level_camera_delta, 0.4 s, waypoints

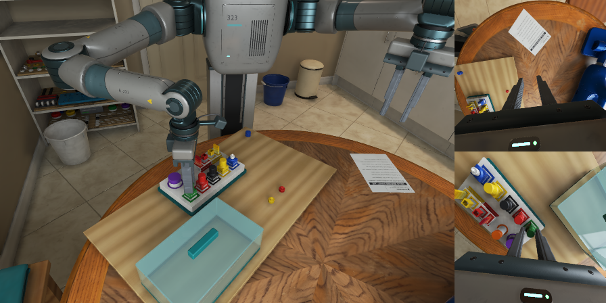R -89 534 537, 0 100 0, 0 0 -100, 29. L 429 327 595, 0 100 0, 76 0 -65, 36. Camera 1382, 2 61 79, 100 -3 0

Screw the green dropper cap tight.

R501500499500485500501 L500500500
